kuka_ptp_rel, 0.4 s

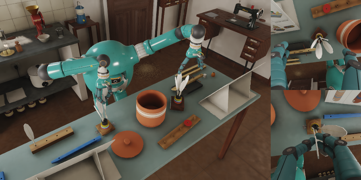R joints 138 71 -76 113 109 -103 151, 455 -170 212, 17 -12 -98, 20 -97 16, 0, tips 0 -8 145, 12 6 146, -12 7 147. L joints 160 80 -105 73 -62 113 -64, 505 352 318, -1 0 -100, 0 -100 0, 126, tips 0 75 145, 12 -74 147, -12 -74 147. Torso joints 373. Base. Camera 1309 -354 1007, -70 31 -64, 40 92 0

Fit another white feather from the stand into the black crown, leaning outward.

R: PTP_REL {A1 -0.34, A2 -1.02, A3 -0.72, A4 0.66, A5 -1.01, A6 -0.35, A7 0.65}
